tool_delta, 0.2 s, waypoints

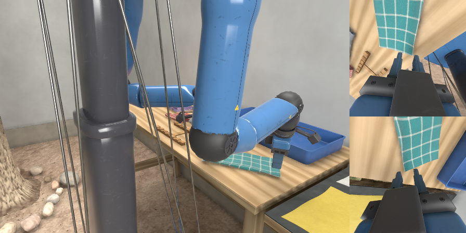R 347 409 756, 11 95 29, 37 -31 87, 31. L 124 412 857, 13 95 29, -38 32 -87, 30. Base. Camera 478, 0 32 95, 100 -1 0

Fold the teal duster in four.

R500501498504499503500 L504494500496501503504 B500500500
